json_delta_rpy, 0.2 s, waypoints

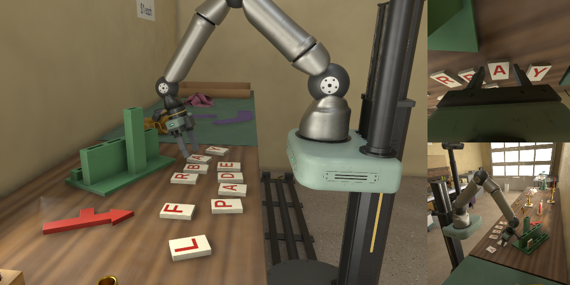R 459 -23 33, -35 9 -93, -26 -97 0, 63. Base. Camera 275 971 374, 10 -95 -30, -99 -11 0

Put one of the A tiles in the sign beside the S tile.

{"arm": {"position": {"x": 0.0, "y": 0.0, "z": -15.0}, "rotation": {"roll": 0.0, "pitch": -0.1, "yaw": 0.0}}, "base": {"forward": 0.0, "left": 0.1, "turn_left": 0.0}}
